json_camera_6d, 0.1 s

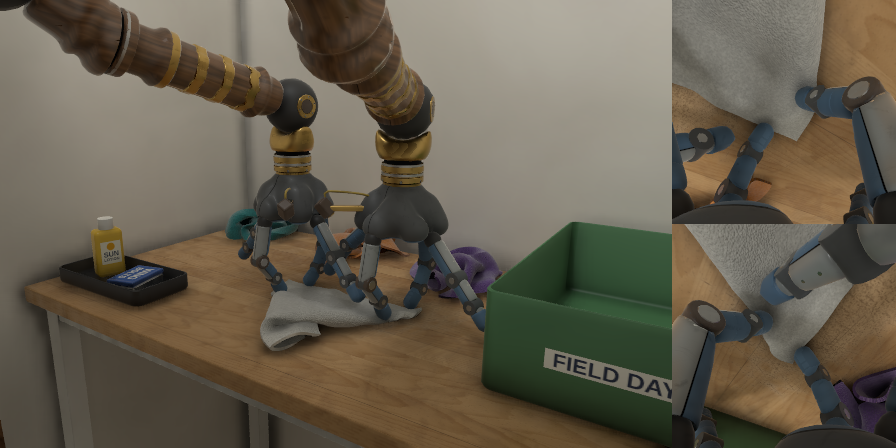R 91 117 832, -1 97 25, 72 -17 67, 38, tips 0 -29 178, 146 0 157, 0 29 179, -146 0 158. L -68 93 928, 0 97 24, -72 17 -67, 39, tips 0 29 178, 144 0 160, 0 -30 179, -144 0 159. Base. Camera 339, 0 -97 -25
{"right": {"position": [0.091, 0.117, 0.832], "rotation": [-0.691, -0.182, 0.699, 0.722, -0.166, 0.671], "gripper": 0.038, "thumb": [0.000, -0.029, 0.178], "index": [0.146, 0.000, 0.157], "middle": [0.000, 0.029, 0.179], "ring": [-0.146, 0.000, 0.158]}, "left": {"position": [-0.068, 0.093, 0.928], "rotation": [0.690, 0.172, -0.703, -0.723, 0.167, -0.670], "gripper": 0.039, "thumb": [0.000, 0.029, 0.178], "index": [0.144, 0.000, 0.160], "middle": [0.000, -0.030, 0.179], "ring": [-0.144, 0.000, 0.159]}, "base": [0.000, 0.000, 0.000]}

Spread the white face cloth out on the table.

{"right": {"position": [0.092, 0.119, 0.832], "rotation": [-0.690, -0.182, 0.700, 0.724, -0.173, 0.668], "gripper": 0.035, "thumb": [0.000, -0.027, 0.179], "index": [0.145, 0.000, 0.157], "middle": [0.000, 0.026, 0.179], "ring": [-0.146, 0.000, 0.158]}, "left": {"position": [-0.068, 0.095, 0.929], "rotation": [0.690, 0.173, -0.703, -0.724, 0.169, -0.669], "gripper": 0.034, "thumb": [0.000, 0.026, 0.179], "index": [0.146, 0.000, 0.157], "middle": [0.000, -0.026, 0.179], "ring": [-0.146, 0.000, 0.157]}, "base": [0.000, 0.000, 0.000]}
